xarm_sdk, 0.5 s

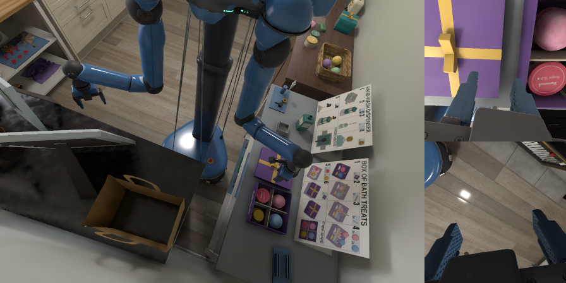R 250 -511 129, 3 -5 -100, 68 -73 6, 94. L 259 492 118, 1 1 -100, 99 -16 1, 44. Base. Camera 651 167 1003, -44 -4 -90, -33 94 12
right.set_servo_cartesian([250.4, -510.6, 128.7, 176.6, 0.6, 43.0])
right.set_gripper_position(850)
left.set_servo_cartesian([258.8, 491.7, 117.8, 179.6, -0.8, 80.7])
left.set_gripper_position(400)
base.move(0.0, 0.0, 0.0)

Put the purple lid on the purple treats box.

left.set_servo_cartesian([179.4, 505.8, 90.7, 179.9, 0.6, 88.6])
base.move(-0.1, 0.0, 0.0)
